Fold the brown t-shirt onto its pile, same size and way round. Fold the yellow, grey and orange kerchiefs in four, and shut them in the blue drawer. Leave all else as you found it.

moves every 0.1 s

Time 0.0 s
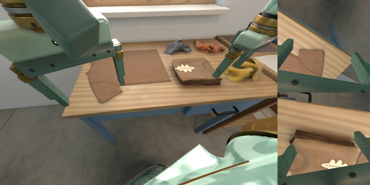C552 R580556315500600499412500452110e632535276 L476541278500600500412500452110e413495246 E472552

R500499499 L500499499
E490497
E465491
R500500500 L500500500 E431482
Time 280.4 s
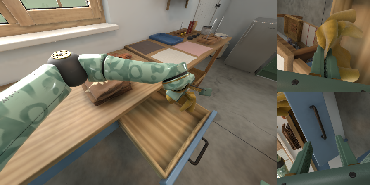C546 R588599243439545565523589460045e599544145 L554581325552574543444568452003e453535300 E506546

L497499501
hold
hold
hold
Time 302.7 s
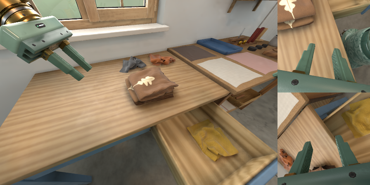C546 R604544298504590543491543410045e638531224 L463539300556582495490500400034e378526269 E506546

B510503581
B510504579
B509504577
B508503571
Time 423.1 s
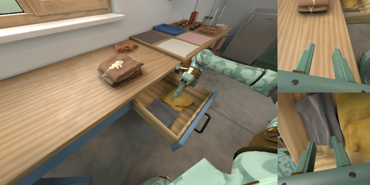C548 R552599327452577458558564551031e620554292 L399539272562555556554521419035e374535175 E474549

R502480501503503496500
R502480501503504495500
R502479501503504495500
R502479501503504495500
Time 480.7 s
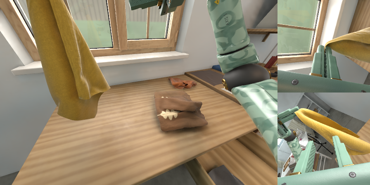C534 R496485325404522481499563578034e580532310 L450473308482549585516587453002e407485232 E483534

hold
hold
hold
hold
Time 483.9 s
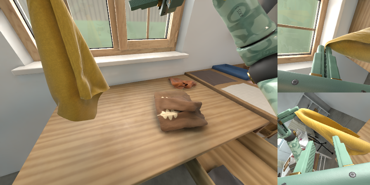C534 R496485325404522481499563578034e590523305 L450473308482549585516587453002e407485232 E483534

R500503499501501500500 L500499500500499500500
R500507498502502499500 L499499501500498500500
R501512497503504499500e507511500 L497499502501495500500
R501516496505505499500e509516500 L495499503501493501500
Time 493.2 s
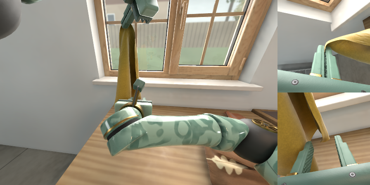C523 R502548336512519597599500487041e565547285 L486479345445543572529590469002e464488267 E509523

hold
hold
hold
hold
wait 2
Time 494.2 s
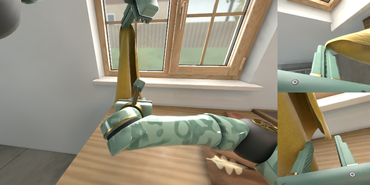C523 R502548336512519597599500487041e565547285 L486479345445543572529590469002e464488267 E509523

R501500504
R501500507501501500500
R501500509
R501501511
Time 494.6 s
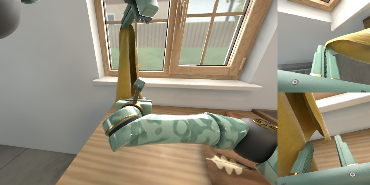C523 R502548339513518597599500487041e565546285 L486479345445543572529590469002e464488267 E509523

R502501513
R501502512
R501501510
R501500507500500501500
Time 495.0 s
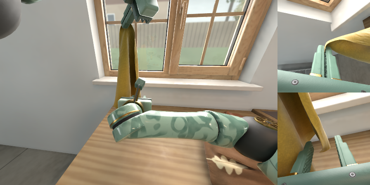C523 R503549345513518597599500486041e566545285 L486479345445543572529590469002e464488267 E509523

R501500505
R500500502
hold
hold
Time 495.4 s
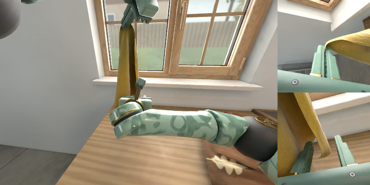C523 R503549346513519597599501486041e566545285 L486479345445543572529590469002e464488267 E509523

hold
hold
hold
hold
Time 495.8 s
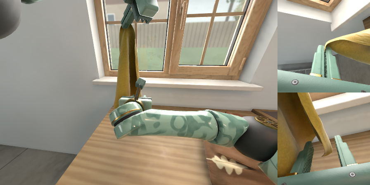C523 R503549346513519597599501486041e566545285 L486479345445543572529590469002e464488267 E509523

hold
hold
hold
hold
R500499499500500500476
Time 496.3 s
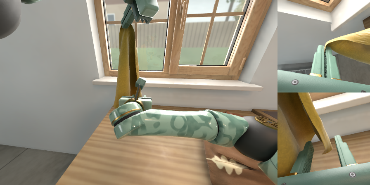C523 R503549346513519597599501486041e566545285 L486479345445543572529590469002e464488267 E509523

hold
hold
hold
R500499500500500500491
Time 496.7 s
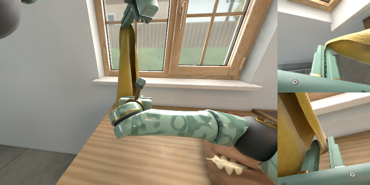C523 R503549346513519597599501486006e566545285 L486479345445543572529590469002e464488267 E509523

R500499500500500500491
R500499499500500500495
hold
hold
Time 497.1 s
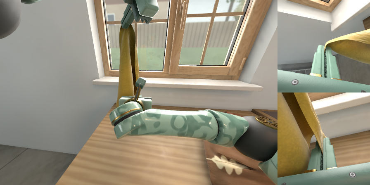C523 R503549346513519597599501486002e566545285 L486479345445543572529590469002e464488267 E509523

hold
hold
hold
hold
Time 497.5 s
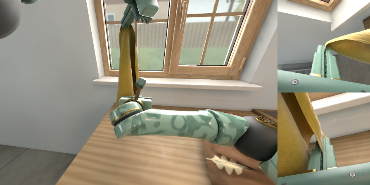C523 R503549346513519597599501486002e566545285 L486479345445543572529590469002e464488267 E509523

hold
hold
hold
hold
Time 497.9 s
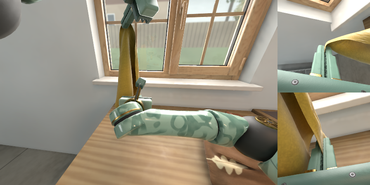C523 R503549346513519597599501486002e566545285 L486479345445543572529590469002e464488267 E509523

hold
hold
hold
hold
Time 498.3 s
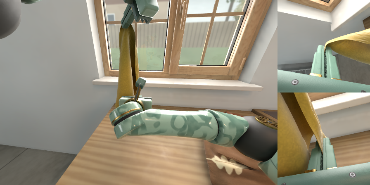C523 R503549346513519597599501486002e566545285 L486479345445543572529590469002e464488267 E509523

hold
hold
hold
hold
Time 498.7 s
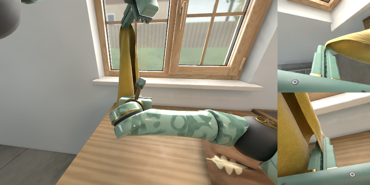C523 R503549346513519597599501486002e566545285 L486479345445543572529590469002e464488267 E509523

hold
hold
hold
hold
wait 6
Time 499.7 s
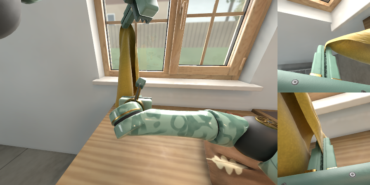C523 R503549346513519597599501486002e566545285 L486479345445543572529590469002e464488267 E509523

hold
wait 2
R502497499500499498500 L498499498500501499500
R504494498499498495500 L496500498500502499500
R507491496498496493500 L494500497499504500500
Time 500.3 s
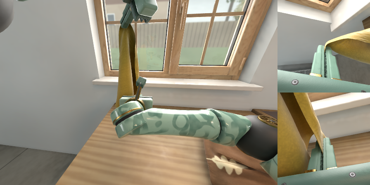C523 R504548346512519597599498488002e567544285 L485479344447543573530590468002e461487267 E509523

R509488495497495491500 L492501496499506500500
R512485494497494489500 L491502494499508499500
R513484493496494487500 L488503493499509499500
R513483492496494486500 L488503493498509499500e465498504
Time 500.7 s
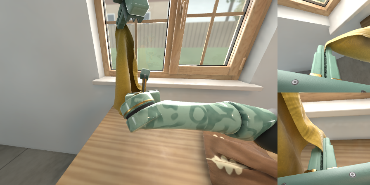C523 R508544344508521597599485495002e575538283 L482480343454544577527590464002e449484267 E509523

R513483492496493486500 L489504493498509500500
R512484491496493487500 L490505493499509500500
R512483491496493487500 L489504492499509499500
R511483491497493486500 L489505492498509499500
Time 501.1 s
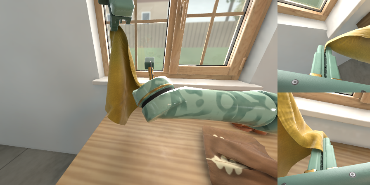C523 R513537341503526597594466506002e582531280 L478482340464546582522589460002e435485269 E509523

R511484491496493486500 L489505492498509499500
R511484491496494487500 L490506493499509500500
R510483490496494487500 L490506492499509500500
R509484490496493486500 L490507491498509499500
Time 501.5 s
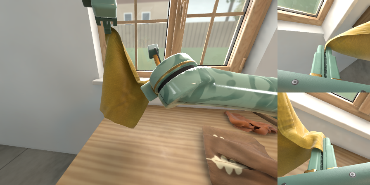C523 R518529337499532595583447519002e588525276 L473485337477548585516588455002e423487269 E509523

R509484490496493486500 L491507491498509499500
R508484489496493487500 L491507492498509500500
R508484489496493487500 L491508491499509500500
R508484488496493486500 L491509490499509499500
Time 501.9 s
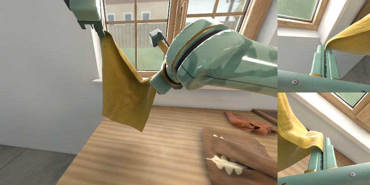C523 R522523332496538593569434530002e592520272 L469489333489550586510587451002e412492269 E509523

R508484488496493486500 L490509490498509499500
R508484487497494486500 L491510491498509500500
R507485487496494487500 L492511490498509500500
R507485486496493487500 L491511489499509500500
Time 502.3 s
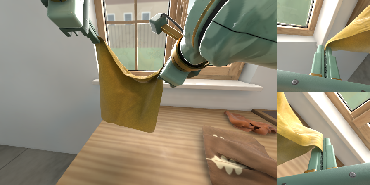C523 R525516327495544590551424540002e595515268 L465493329501551586504586449002e402497269 E509523

R507484485496493486500 L491511489499509499500e479521504
R506485485496493486500 L492513489498510499500e481524507
R505485486496494487500 L492513490498510500500e482522504
R505486487497494488500 L492512490498508500500
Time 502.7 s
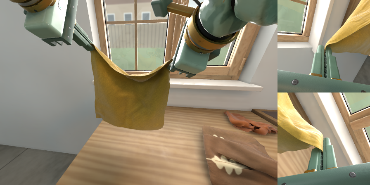C523 R528510321495550587531418549002e596509264 L462499325513553584498585447002e394507270 E509523

R504488487497495489500 L494510491499507500500
R503491490498496492500 L496508493499506500500
R502493493498497494500 L497506495499504500500
hold
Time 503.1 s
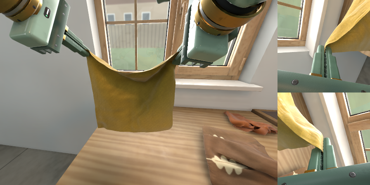C523 R529506317496553585518417553002e596506262 L460503322520554582494584446002e389511270 E509523

hold
L500499499
hold
hold
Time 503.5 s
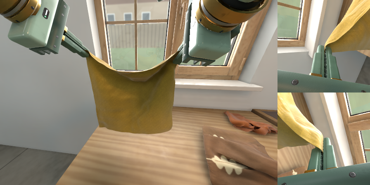C523 R529506317496554584517417553002e596506262 L460503322520554582493584446002e389512270 E509523

hold
hold
R500499499
hold
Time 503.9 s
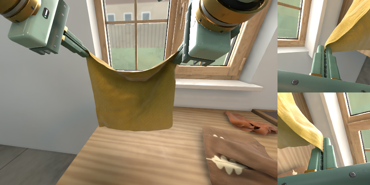C523 R529506317496554584517417553002e596506262 L460503322520554582494584446002e389512269 E509523

hold
hold
hold
hold
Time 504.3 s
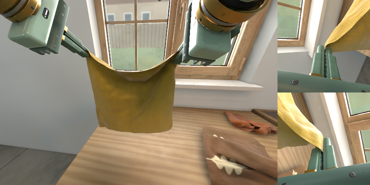C523 R529506317496554584517417553002e596506262 L460503322520554582494584446002e389512269 E509523

hold
hold
hold
hold
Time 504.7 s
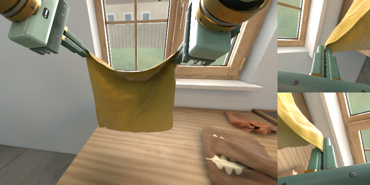C523 R529506317496553584517417553002e596506262 L460503322520554582494584446002e389512269 E509523

hold
hold
hold
R500501497 L499501497
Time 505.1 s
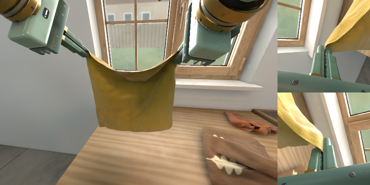C523 R529506317496554584517417553002e596506262 L460503322520554582494584446002e389512270 E509523

R500503493499500499500 L498503494499501501500
R500505489497499499500 L497505490497501501500
R500506486496499499500 L496506486496500501500
R501508484496499499500 L496507484496500501500
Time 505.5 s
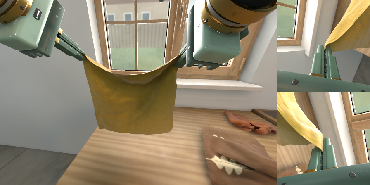C523 R529508313496556583516419556002e597505260 L459505318520557580492582443002e387512268 E509523

R501510481496500499500 L495509482495500501500
R500510480495500499500 L495509481495500501500e495506500
R500510481495499499500 L495509481495501501500e497506501
R500509483495499500500 L495509484495501501500
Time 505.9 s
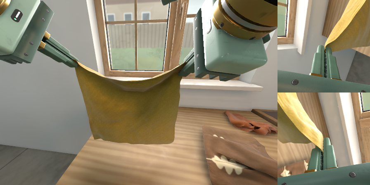C523 R529513305495562579514422562002e598502257 L457509310520563575491578438002e386513267 E509523

R500508485496499500500 L496507486496500501500
R500505487497499499500 L497505488497500500500
R500504491498500499500 L498504492498500500500
R500502496498500500500 L498502496
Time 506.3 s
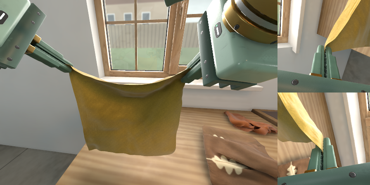C523 R529515300495565576513425565002e599501255 L456512306520565573491575435002e384514266 E509523

hold
R501499499
hold
R500499499
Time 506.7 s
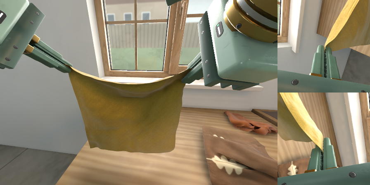C523 R529515300495565576514425565002e599501255 L455511306520566573491575435002e384514266 E509523

hold
hold
hold
L500500499
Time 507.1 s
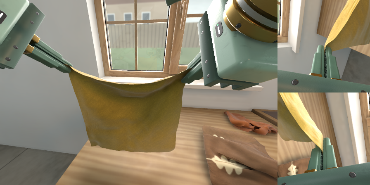C523 R529515300495565576514425565002e599501255 L455511306520566573491575435002e384514266 E509523

hold
hold
hold
hold
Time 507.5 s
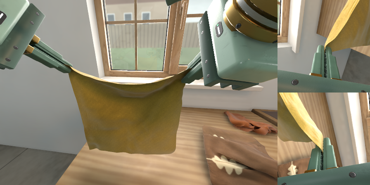C523 R529515300495565576514425565002e599501255 L455512306520566573491575435002e384514266 E509523

hold
hold
hold
hold
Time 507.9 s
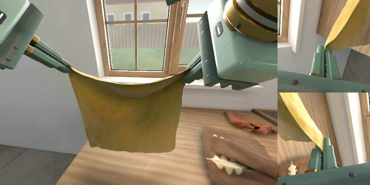C523 R529515300495565576514425565002e599501255 L455512306520566573491575435002e384514266 E509523

hold
hold
hold
hold
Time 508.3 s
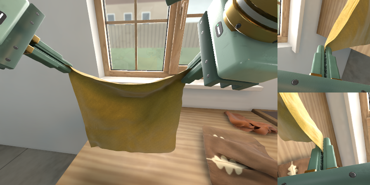C523 R529515300495565576514425565002e599501255 L455512306520566573491575435002e384514266 E509523

hold
hold
hold
hold
R500502501 L500502502499500500500
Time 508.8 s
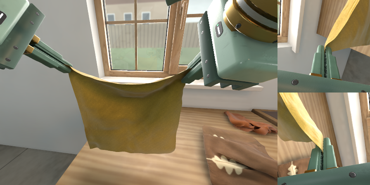C523 R529515300495565576514425565002e599501255 L455512306520566573491575435002e384514266 E509523

R501506504499500500500 L501505504
R502510507 L501510508498500501500
R503513509498500500500 L501513510498500501500
R503515511497500501500 L501515513497500500500
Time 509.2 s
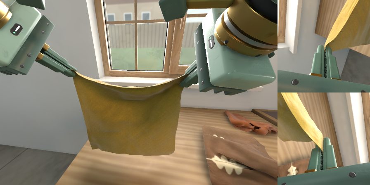C523 R530518303495566575514426566002e600504257 L456515308519567571491574433002e384516267 E509523

R503517513497500501500 L501517514497500500500
R503518514497500500500 L502518515497500501500
R502518515497500501500 L502518515497500501500
R502517515497502502500 L502517516
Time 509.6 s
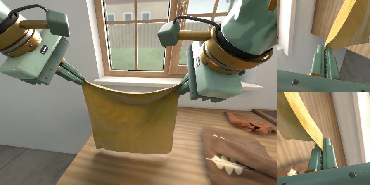C523 R531527309494570571515430570002e601510261 L456523315519571568490570430002e384520270 E509523

R502517515498503503500 L502517516498500500500
R502517515498503504500 L502517516498500500500
R502517515498503504500 L503517516498500500500
R502517516498504504500 L503517517498500500500
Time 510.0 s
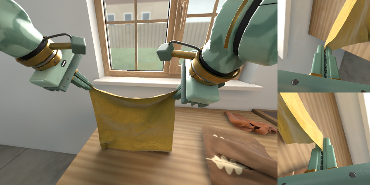C523 R532534316494572569521433571002e602517265 L457531323519573566490568428002e385524273 E509523

R502517516498504504500 L503517517498500500500
R502517516498504504500 L502517516498500500500
R502516516498503504500 L502516516498500501500
R502516517498503504500 L502516517
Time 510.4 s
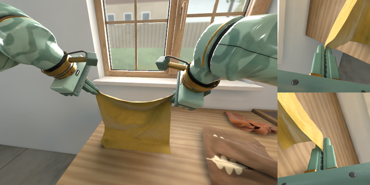C523 R533541322494574568528436572002e601523268 L458537329519575564490566426002e386527276 E509523

R502516517498504504500 L503516517498500500500
R502516517498504503500 L503516517498500500500
R502516516498504503500 L503516516498500500500
R502515516498503504500 L502515516
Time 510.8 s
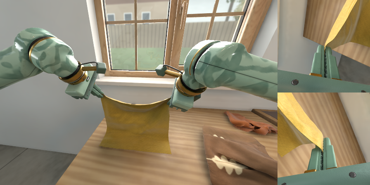C523 R534549331494576565536441572002e600529271 L459545337518577561490564424002e388530279 E509523

R502515517498503504500 L502515517499500500500
R502515517498504503500 L503515518498500500500
R502516517498504503500 L503516518498500500500
R502515517498504504500 L503515517498500501500
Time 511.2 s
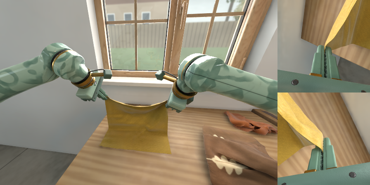C523 R535555337494577563541444572002e599534273 L460551344518578560489562422002e390534282 E509523

R502515517498504504500 L503515517
R503514517498504503500 L503514517498500500500
R503515518498504503500 L502515518
R502514518498503503500 L503514518498500500500
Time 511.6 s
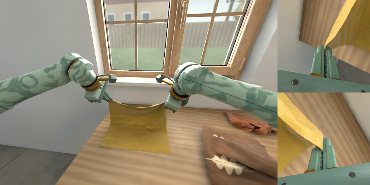C523 R536563346494579560549450571002e597539276 L461558353518580557489559420002e394536285 E509523

R502514518498503504500 L503514518
R502513518499504504500 L503513519499500500500
R502513518499505503500 L502513519
R502512519499504503500 L503513519
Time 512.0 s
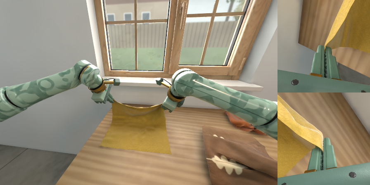C523 R537569354493581559555454570002e593544278 L462565361518581556489558419002e398539289 E509523

R503512520500504503500 L503513519499500500500
R502512520500504504500 L503512519
R502512519499504503500e490504504 L503511519
R502510517499504503500 L503510518
